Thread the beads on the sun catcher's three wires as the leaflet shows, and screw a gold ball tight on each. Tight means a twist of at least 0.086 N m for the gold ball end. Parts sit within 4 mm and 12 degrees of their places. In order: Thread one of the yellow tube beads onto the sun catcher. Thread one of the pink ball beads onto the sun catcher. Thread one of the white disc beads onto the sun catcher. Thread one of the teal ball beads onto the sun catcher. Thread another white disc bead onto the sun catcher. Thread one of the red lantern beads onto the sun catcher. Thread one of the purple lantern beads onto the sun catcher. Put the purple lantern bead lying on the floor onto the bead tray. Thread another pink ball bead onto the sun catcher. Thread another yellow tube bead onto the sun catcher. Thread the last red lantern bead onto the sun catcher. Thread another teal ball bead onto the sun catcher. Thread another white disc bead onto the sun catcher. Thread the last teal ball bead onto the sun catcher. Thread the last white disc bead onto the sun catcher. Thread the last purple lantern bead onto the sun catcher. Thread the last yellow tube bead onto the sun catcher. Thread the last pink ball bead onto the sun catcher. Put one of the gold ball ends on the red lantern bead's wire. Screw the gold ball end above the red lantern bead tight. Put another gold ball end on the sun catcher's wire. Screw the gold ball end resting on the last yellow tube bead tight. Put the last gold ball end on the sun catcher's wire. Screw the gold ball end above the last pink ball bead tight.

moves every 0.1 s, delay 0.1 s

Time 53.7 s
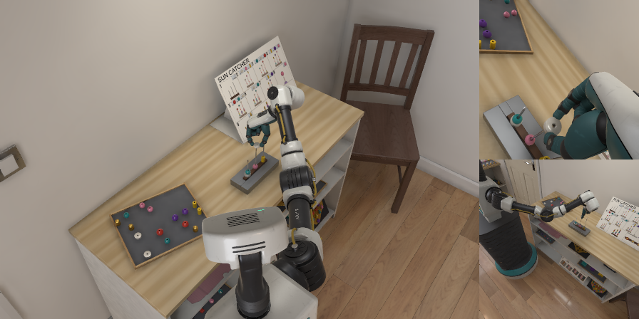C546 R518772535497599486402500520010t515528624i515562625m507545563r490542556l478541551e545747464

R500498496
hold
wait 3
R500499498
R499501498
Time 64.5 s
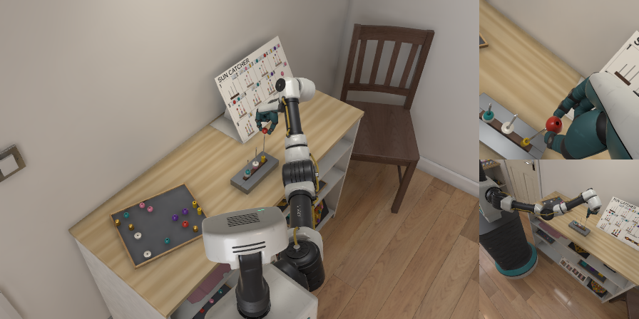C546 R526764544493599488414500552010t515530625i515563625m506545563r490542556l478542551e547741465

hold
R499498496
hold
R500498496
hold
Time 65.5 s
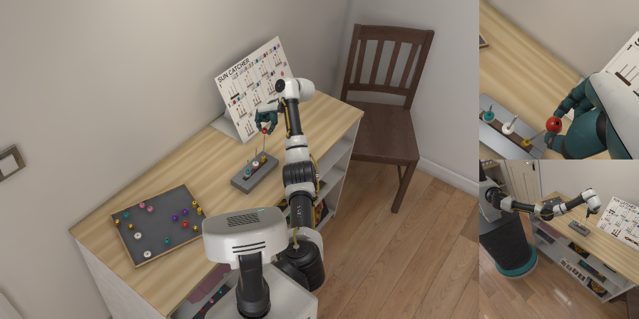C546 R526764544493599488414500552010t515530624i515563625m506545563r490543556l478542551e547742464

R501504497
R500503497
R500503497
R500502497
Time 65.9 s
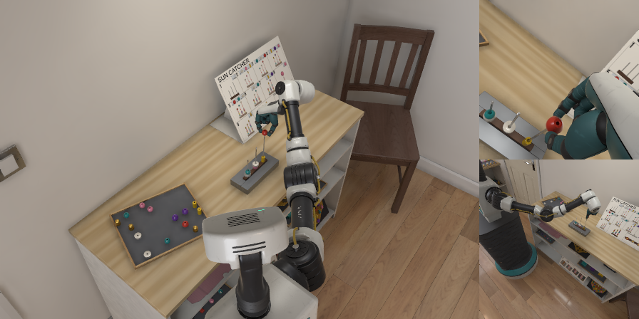C546 R526767544493599488415500552010t515530624i515563625m506545563r490543555l478542551e548744464

hold
hold
hold
R500506497
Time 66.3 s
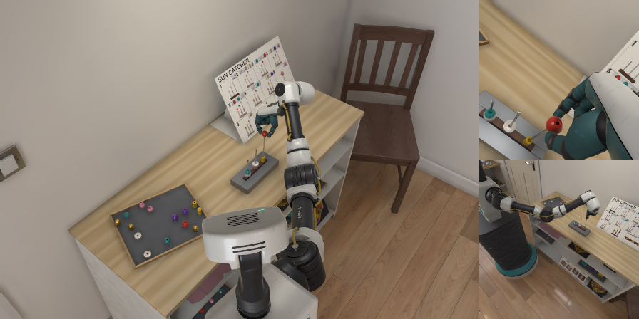C546 R526768544493599488415500552010t515530624i515563625m506545563r490543555l478542551e549744464

R500515497
R500525497
R501529498
R500530498
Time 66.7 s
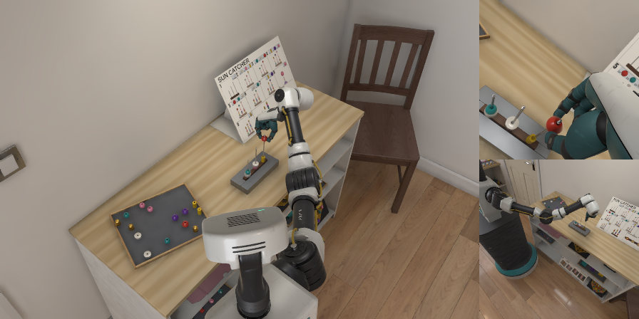C546 R526775544493599488414500552010t515530624i515563625m506545563r490543555l478542551e550748463

R500529497
R500524497
R500518497t500507499i501493499
R500510497t500502500i500498500
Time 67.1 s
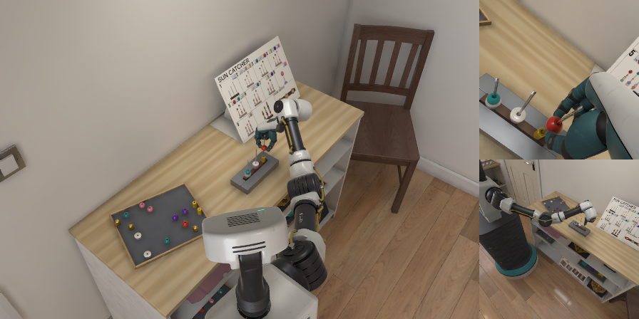C546 R526786544493599488415500552010t515529624i515563625m506545563r490543555l478542551e552753461

R500505497t500499500i500501500
Rt500497500i500503500
Rt500495499i500505499
Rt500496500
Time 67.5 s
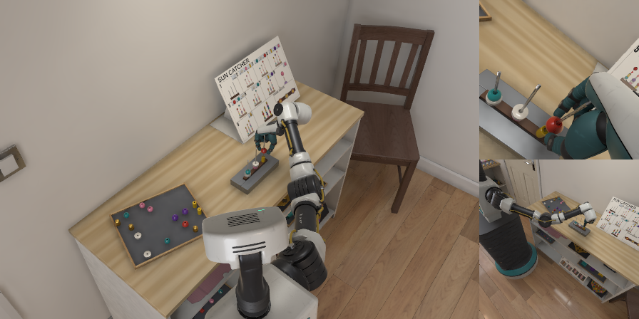C546 R526789544493599488414500552013t514527624i515566626m506545563r490543555l478542551e553754460

Rm500500502r500500503l500499501
Rt501499500i500502500m500500506r500499503l501498505
Rt501500500r500498507l501499504
R500492497m500500506r500499504l500500505
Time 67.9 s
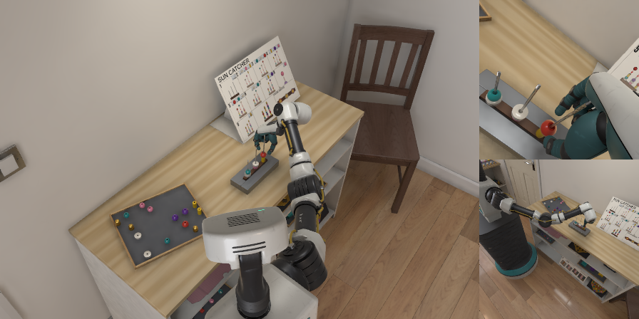C546 R526789544493599488415500552018t515524624i515569625m506545567r490542558l478540553e553754460

R500482497m500500503l500499504
R500467498m500500502r500500502l501499504
R500455497m500500502l501499503
R498450495t500499500m500500502r500500502
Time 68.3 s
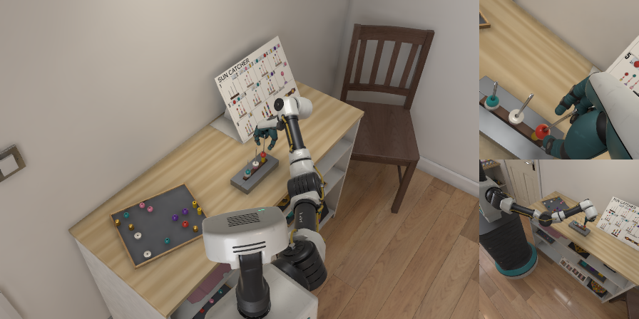C546 R526781544493599488415500552018t515524624i515570625m506544571r490541562l479539558e552752461

R495453492m500500502r500500502
R486469486m500500502
R475491478r500500502
R467511471r500499501
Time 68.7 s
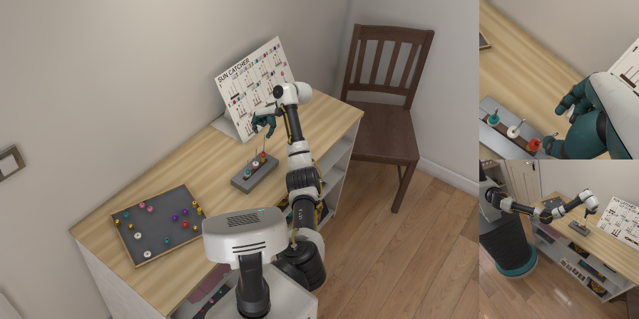C546 R522766541493599488415500552019t515523624i515570625m507544573r490541565l479539559e550747463

R461518466m500499501r500499501
R459520464
R458521463
R458521464
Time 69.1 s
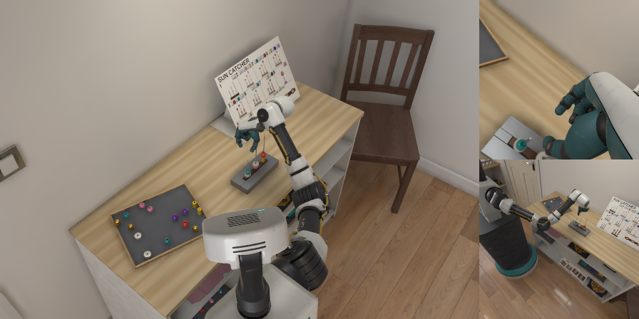C546 R507773528493599488415500552019t515523624i515570625m507543574r490540566l479539559e557760457

R458520465
R458521465
R459521465
R460521465
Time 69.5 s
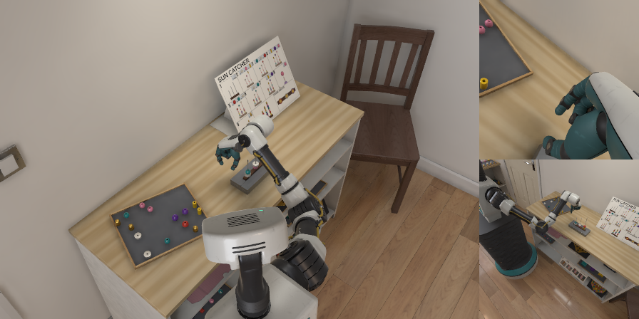C546 R490782515493599488415500552019t515523624i515570625m507543574r490540566l479539559e555771452

R459520465
R459520466
R458521465
R460521466
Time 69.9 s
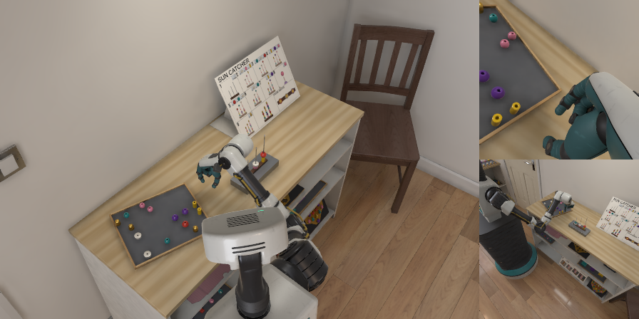C546 R473791502493599488415500552019t515523624i515570625m507543574r490540566l479539559e541784445

R463519468
R467516472
R474513477
R480510482
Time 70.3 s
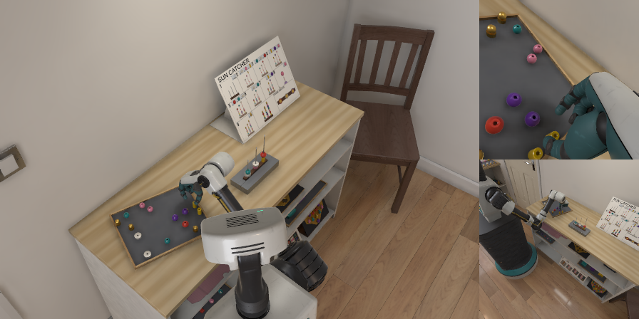C546 R458799490493599488415500552019t515523624i515570625m507543574r490540566l479539559e524794433

R489505490
R496500496
hold
hold
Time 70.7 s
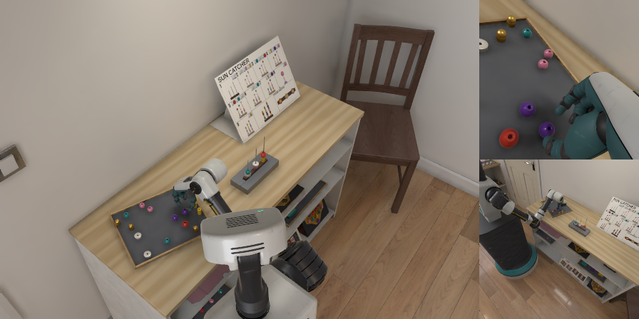C546 R454802487493599488415500552019t515523624i515570625m507543574r490540566l479539559e518796427

hold
hold
R500498500
hold
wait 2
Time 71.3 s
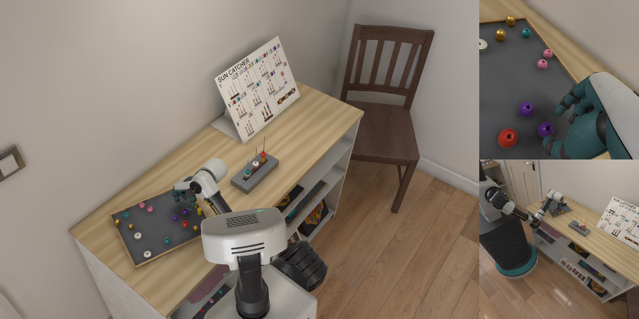C546 R454802487493599488415500552019t515523624i515570625m507543574r490540566l479539559e518796428

R500505499
R500512499
R500517498
R500516498t500504500i500496500
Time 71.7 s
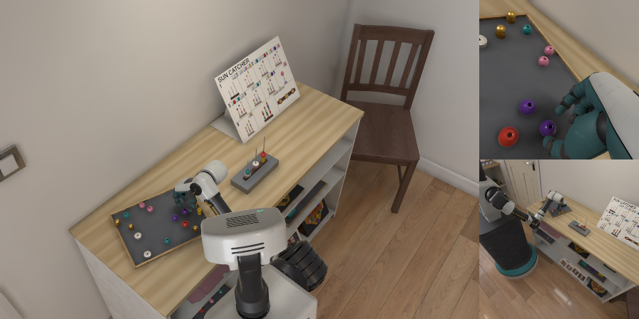C546 R454805488493599488415500552019t515523624i515570625m507543574r490540566l479539559e519797427

R500510498
R500504499t500504500i500496500
R500500499t500503500i500496500
Rt500503500i500496500
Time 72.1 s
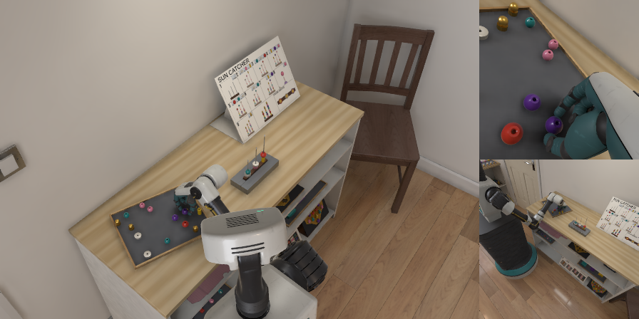C546 R454809487493599488415500552013t515527624i515566625m507543574r490540566l479539559e520798425

Rt500503500i500496500
Rt500499500i500499500
Rt500504499i500496499m500500499r500500499l500500499
R500493499t500508498i501492498m500500497r500500497l500500497
R500485499t501508498l501500497
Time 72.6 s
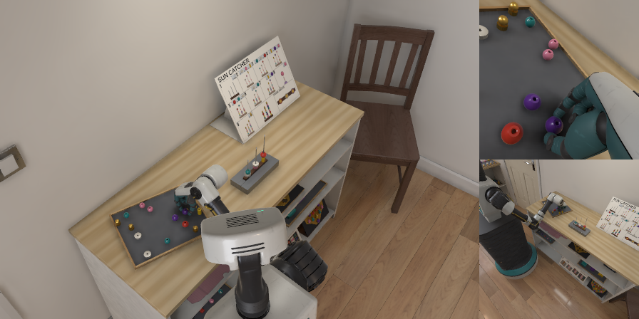C546 R454809487493599488415500552011t515528624i515564625m507543574r490540566l479539559e520798425

R501472500t501508498i501492498m500500497r500500497
R504462502501499500500t501508498m500500497r500500497l501501497
R513458509500498501500m500500497
R526463519500495500500m500500497r500500497
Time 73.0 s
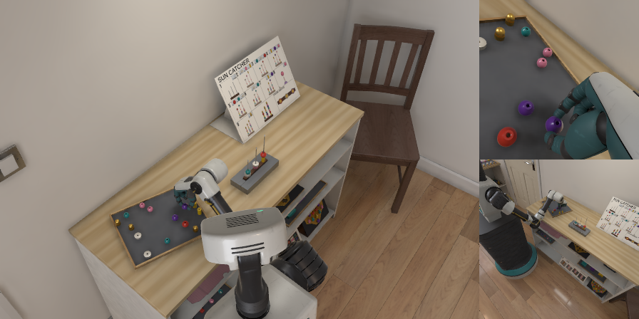C546 R455800488493599488414500552009t515529624i515563625m507543570r491540562l479539556e519796428

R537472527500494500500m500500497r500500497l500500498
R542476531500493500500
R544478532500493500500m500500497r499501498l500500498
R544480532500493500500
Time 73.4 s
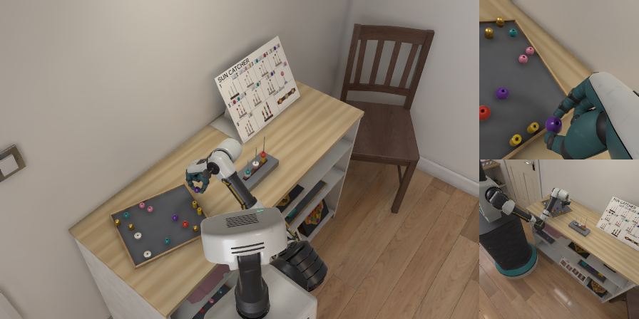C546 R468789498494599488411500545009t515529624i515563625m507543567r491540559l479540553e533786443

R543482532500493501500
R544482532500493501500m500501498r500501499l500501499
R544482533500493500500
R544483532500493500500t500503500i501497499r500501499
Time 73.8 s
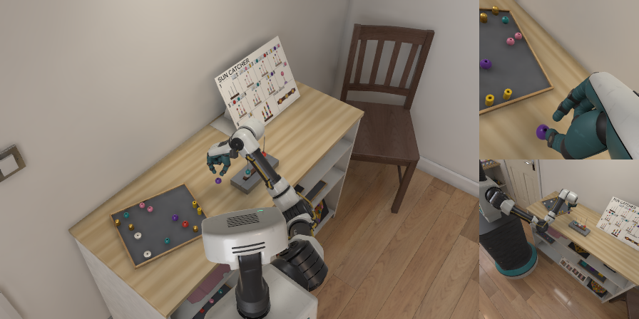C546 R486781511495599487407499536001t516535623i516558624m507544564r490541557l479540552e550773452

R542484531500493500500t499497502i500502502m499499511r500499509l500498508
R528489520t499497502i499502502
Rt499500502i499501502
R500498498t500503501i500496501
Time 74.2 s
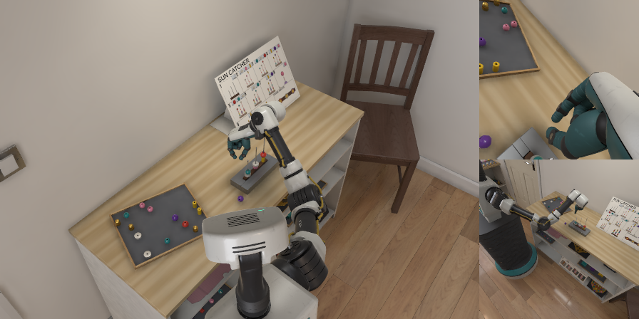C546 R502776523495599486404499528001t515534624i516558625m506543571r490540564l478539557e553762457

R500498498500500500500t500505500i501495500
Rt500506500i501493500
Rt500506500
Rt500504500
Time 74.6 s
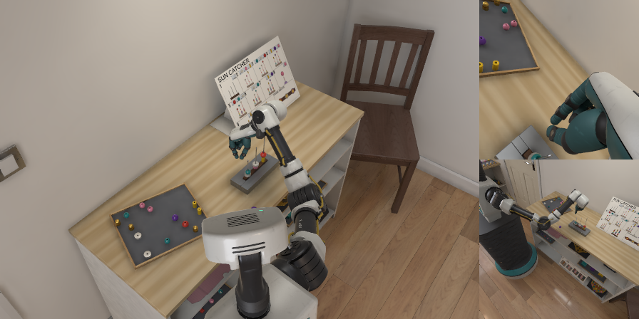C546 R502776523495599486404499527000t515539625i517554626m506543574r490540566l478539559e553762457

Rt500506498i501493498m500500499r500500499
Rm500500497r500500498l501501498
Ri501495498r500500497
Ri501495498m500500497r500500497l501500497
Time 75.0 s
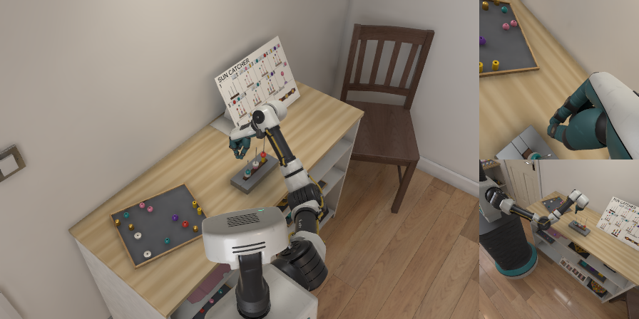C546 R502776523495599486404499527000t515540625i517551626m506543573r490540565l478539559e553762457

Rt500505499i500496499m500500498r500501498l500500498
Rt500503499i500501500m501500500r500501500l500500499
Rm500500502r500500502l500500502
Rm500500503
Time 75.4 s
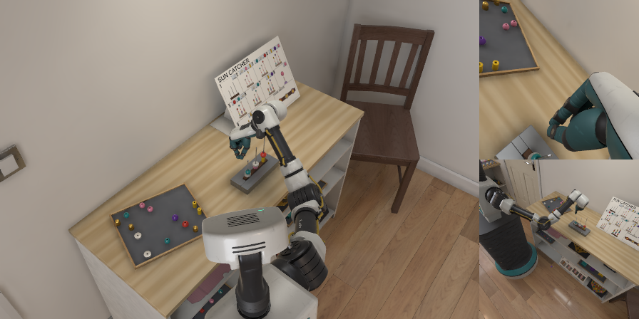C546 R502776523495599486404499527000t515539625i517550625m506543570r490541562l479539556e553762457

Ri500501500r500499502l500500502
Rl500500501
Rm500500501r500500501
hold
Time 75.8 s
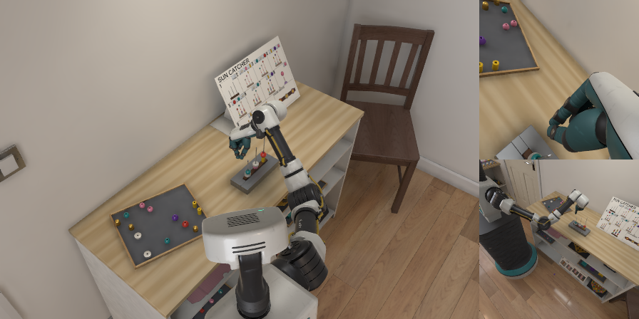C546 R502776523495599486404499527000t515539625i517550625m506543573r490540565l479539559e553762457

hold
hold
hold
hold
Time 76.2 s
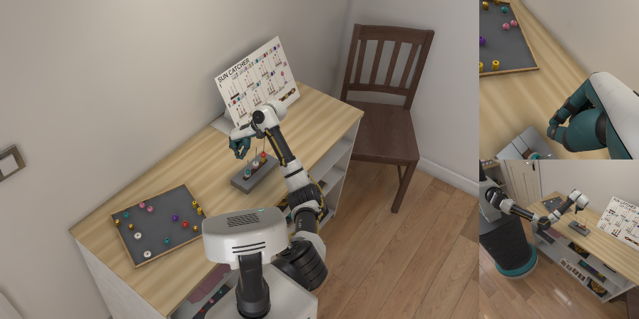C546 R502776523495599486404499527000t515539625i517550625m506543574r490540565l479539559e553762457

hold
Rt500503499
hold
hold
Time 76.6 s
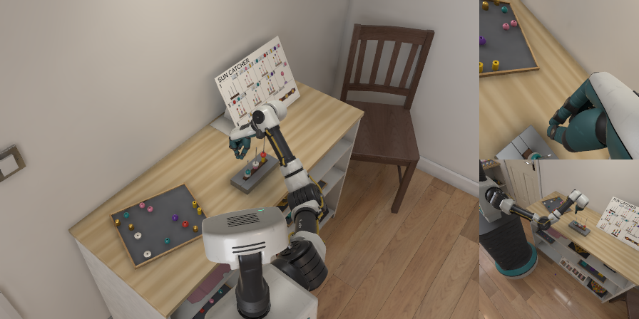C546 R502776523495599486404499527000t515539625i517550625m506543574r490540565l479539559e553762457

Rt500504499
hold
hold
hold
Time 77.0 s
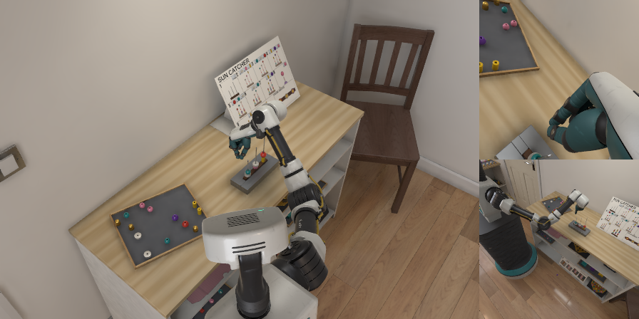C546 R502776523495599486404499527000t514539625i517550625m506543574r490540565l479539559e553762457

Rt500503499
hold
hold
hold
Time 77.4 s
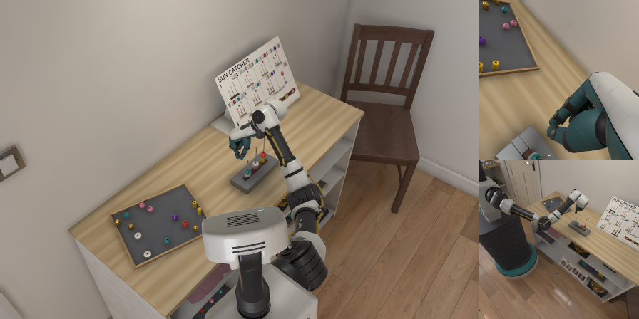C546 R502776523495599486404499527000t514538625i517550625m506543574r490540565l479539559e553762457

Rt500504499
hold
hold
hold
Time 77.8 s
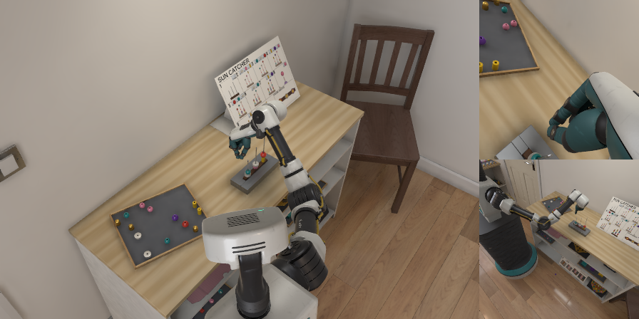C546 R502776523495599486404499527000t514539625i517550625m506543574r490540565l479539559e553762457

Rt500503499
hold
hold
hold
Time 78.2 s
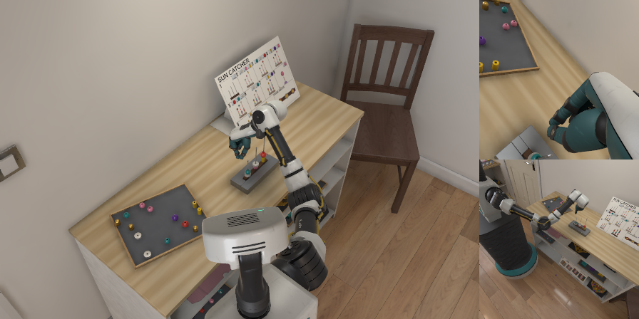C546 R502776523495599486404499527000t514538625i517550625m506543574r490540565l479539559e553762457

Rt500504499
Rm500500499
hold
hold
